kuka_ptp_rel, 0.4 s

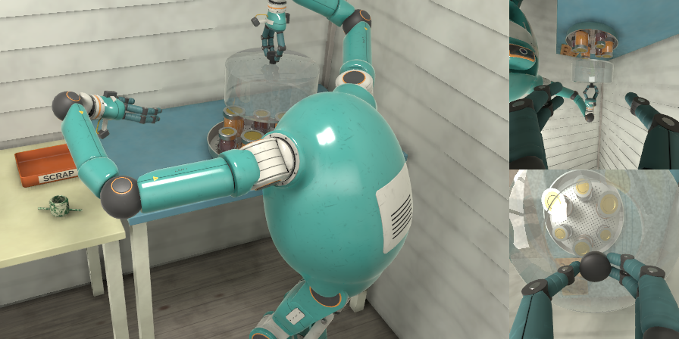R joints 105 89 -51 107 114 -114 78, 402 -321 330, 1 -1 -100, 88 -48 1, 35, tips 0 -26 145, 12 26 146, -12 26 146. L joints 64 78 -26 90 -30 80 24, 469 210 319, -10 -93 -35, 99 -10 0, 91, tips 0 55 146, 12 -53 147, -12 -53 147. Torso joints 445. Base. Camera -568 1186 1058, 47 -69 -55, -81 -59 5

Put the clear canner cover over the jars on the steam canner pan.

R: PTP_REL {A1 3.15, A2 -2.16, A3 -3.67, A4 2.56, A5 1.16, A6 2.57, A7 4.57}
R: GRIP(19.7)
L: PTP_REL {A1 -0.06, A2 -0.02, A3 -0.01, A4 -0.02, A5 0.00, A6 0.01, A7 -0.05}
L: GRIP(91.9)
